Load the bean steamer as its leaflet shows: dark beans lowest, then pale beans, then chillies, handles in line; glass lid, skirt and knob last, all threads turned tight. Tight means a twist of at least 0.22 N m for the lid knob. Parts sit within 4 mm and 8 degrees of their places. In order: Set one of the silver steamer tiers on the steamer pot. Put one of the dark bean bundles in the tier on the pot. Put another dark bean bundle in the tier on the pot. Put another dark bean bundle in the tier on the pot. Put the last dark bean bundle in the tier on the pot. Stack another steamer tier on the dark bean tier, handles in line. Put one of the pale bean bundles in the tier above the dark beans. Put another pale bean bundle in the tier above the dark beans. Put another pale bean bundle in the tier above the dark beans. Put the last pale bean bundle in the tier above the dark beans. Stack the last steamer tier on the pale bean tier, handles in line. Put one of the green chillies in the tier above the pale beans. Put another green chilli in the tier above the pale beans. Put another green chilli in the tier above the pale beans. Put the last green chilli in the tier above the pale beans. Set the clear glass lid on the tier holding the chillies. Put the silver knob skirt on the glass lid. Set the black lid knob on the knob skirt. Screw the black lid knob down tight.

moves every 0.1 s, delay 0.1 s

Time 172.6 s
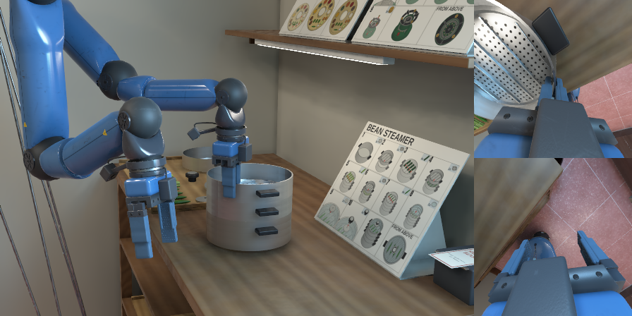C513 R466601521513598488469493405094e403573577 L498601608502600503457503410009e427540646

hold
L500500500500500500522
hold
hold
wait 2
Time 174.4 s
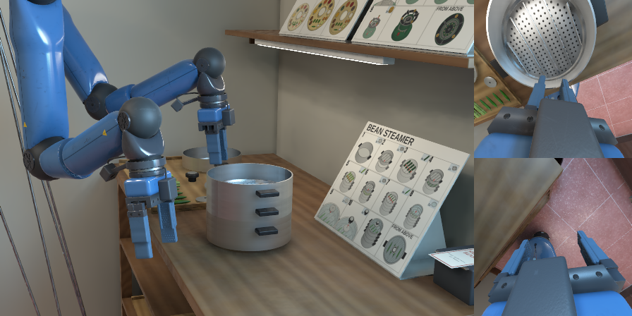C513 R466601521513598488469493405094e403573577 L489586630511599498469502405031e414557661

L480509551500493498500
L480511551500492499500
L480513552500491498500
L480514551500490499500
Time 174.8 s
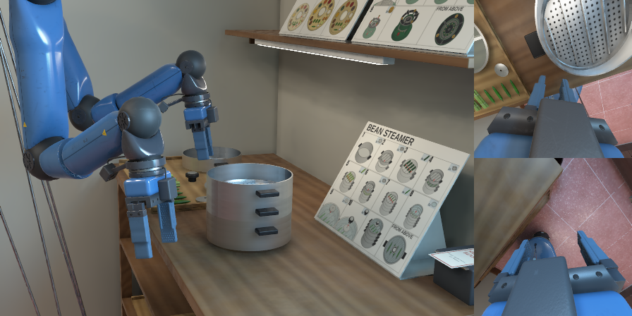C513 R466601521513598488469493405094e403573577 L480589653516599498480502402031e400566672

L479514550501490501500
L480515550501490502500
L480517549501491503500
L480518549501492503500
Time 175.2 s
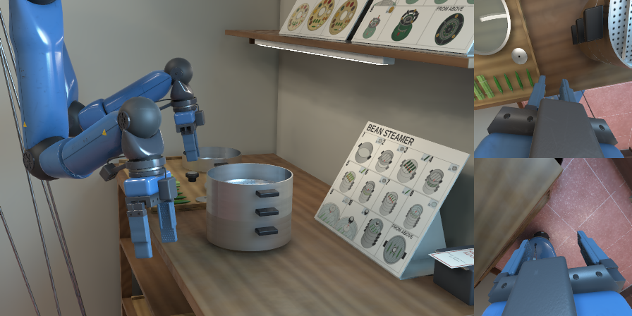C513 R466601521513598488469493405094e403573577 L471596675516599501495502400031e388570679

L479518549500492502500
L479517549500491501500
L480517549500491500500
L481517549500492499500
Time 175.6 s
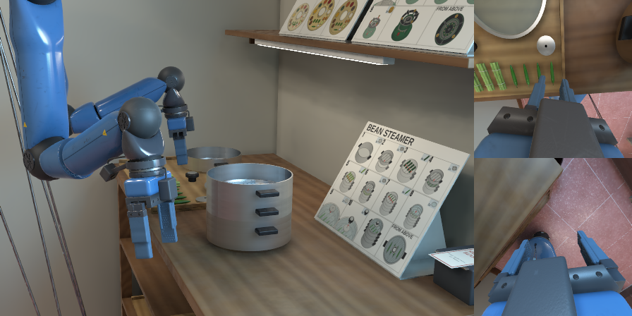C513 R466601521513598488469493405094e403573577 L460605699513599502510501400031e377572683

L481517549501492498500
L481518549501491498500
L481519548500489498500
L483519545500489498500
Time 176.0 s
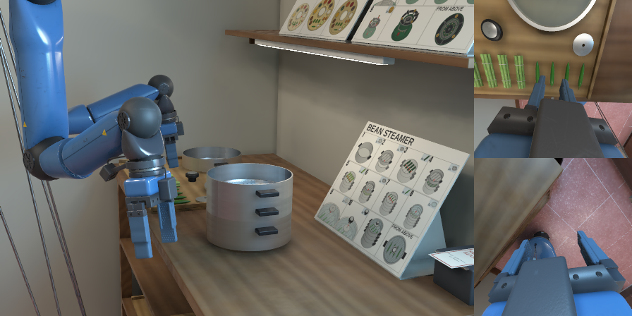C513 R466601521513598488469493405094e403573577 L451612721515599504523500403031e373572684

L485520541501493499500
L488519532501497499500
L492518521
L496513511
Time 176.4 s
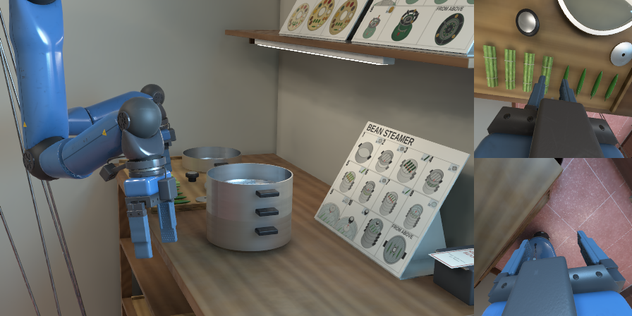C513 R466601521513598488469493405094e403573577 L445621737517598505532499405031e372572685

L499506504
hold
hold
hold
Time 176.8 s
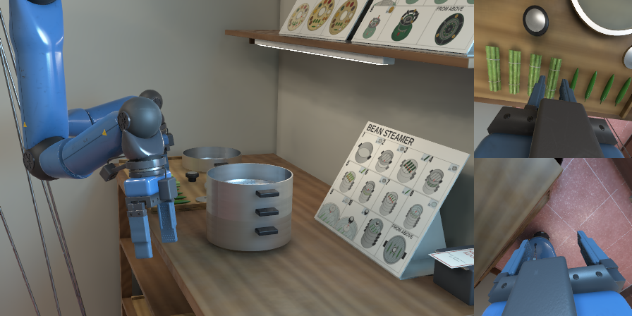C513 R466601521513598488469493405094e403573577 L444624739517598505532500405031e372572685

hold
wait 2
L499508499
L498516499
L498518499
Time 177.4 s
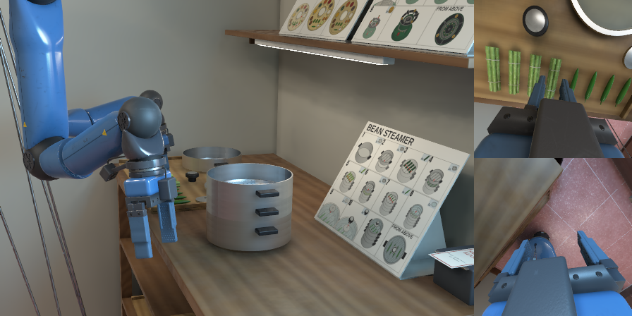C513 R466601521513598488469493405094e403573577 L444625739517598506532500405031e372572685

L499516499
L500509500
L500503500
hold
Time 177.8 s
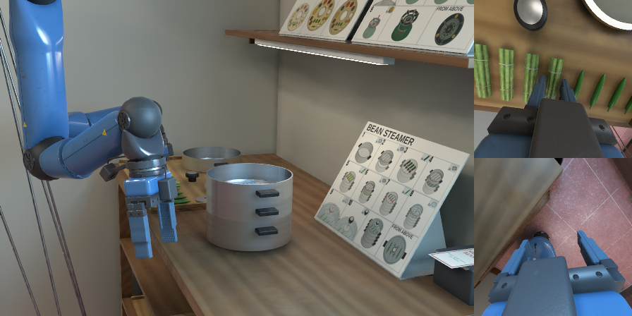C513 R466601521513598488469493405094e403573577 L444632738517598505532500405031e372572685

hold
hold
L500499500500500500490
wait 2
L500500500
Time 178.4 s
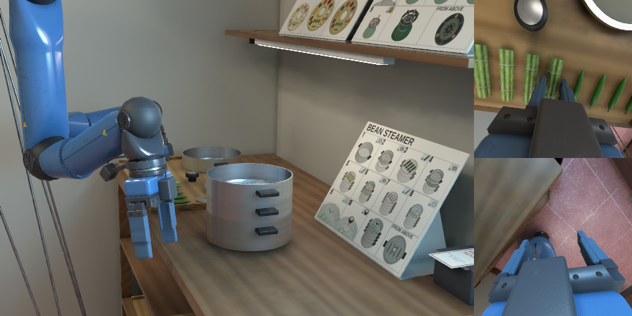C513 R466601521513598488469493405094e403573577 L444632738517598505532500405025e372572685

L500494500
L500484499
L503478494
L508476485
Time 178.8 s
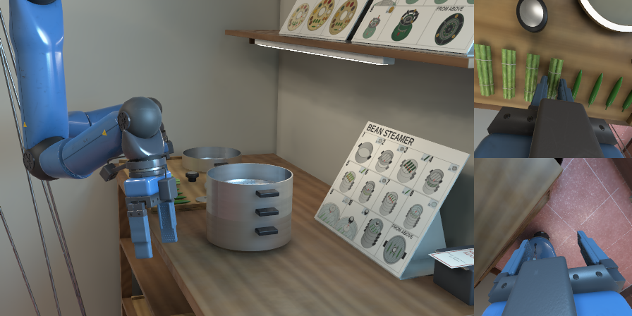C513 R466601521513598488469493405094e403573577 L444628738517598505532500405024e372572685

L513477477
L517479471
L520481465
L523481460
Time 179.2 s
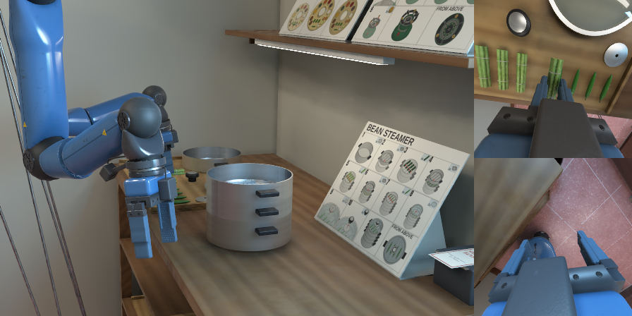C513 R466601521513598488468493405094e403573577 L449618729517598506532500405024e372572684

L524481457
L524481457
L525481457
L525481457
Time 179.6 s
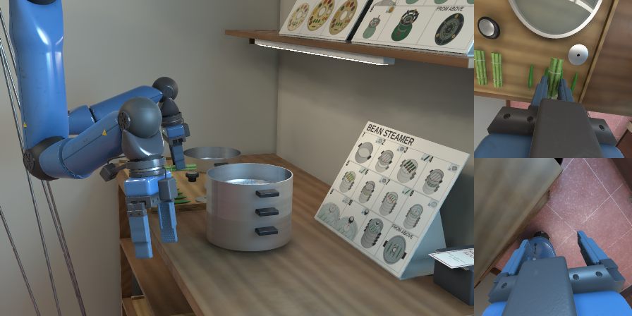C513 R466601521513598488468493405094e403573577 L460610710517598506532500405024e376572684

L525481457
L525481456
L525482456
L525482457
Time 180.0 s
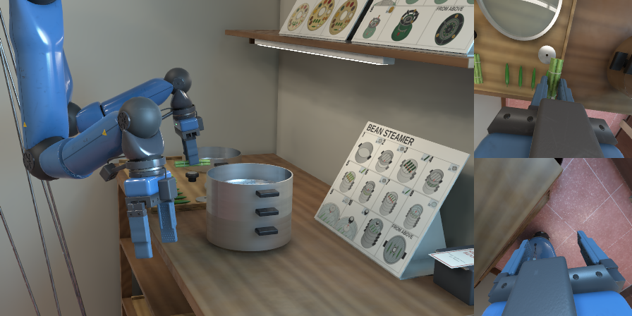C513 R466601521513598488468493405094e403573577 L471602691517598506532500405024e386571682

L524482456
L524483456
L525484456
L526485456
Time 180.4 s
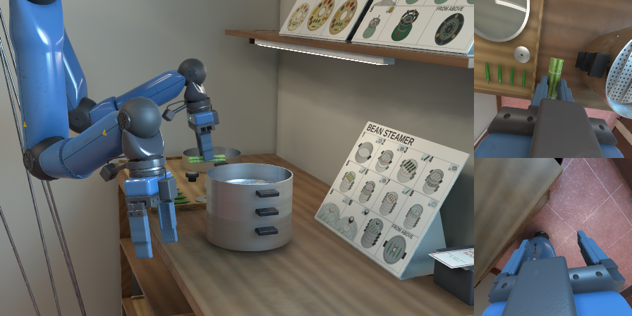C513 R466601521513598488468493405094e403573577 L482594672517598506532500405024e399567677

L525487455
L525488455
L525489455500499500500
L526491455
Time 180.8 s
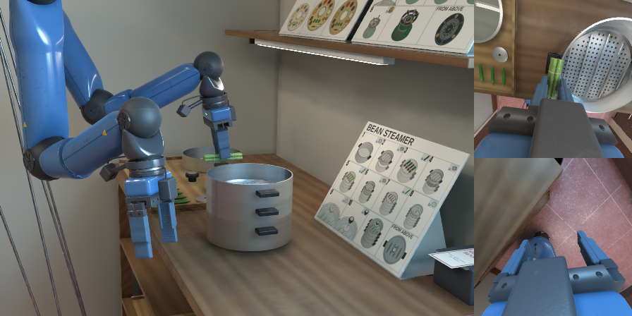C513 R466601521513598488468493405094e403573577 L493589652516598506532500405024e412560668

L526494454
L526496454
L525499456
L523502458
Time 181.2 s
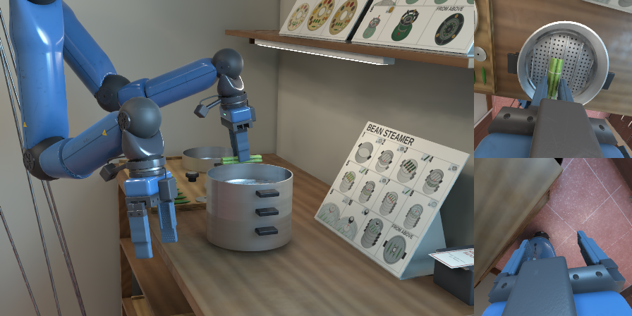C513 R466601521513598488468493405094e403573577 L505586632516599507533501406024e424548657

L518506467
L512509479
L507509489
hold
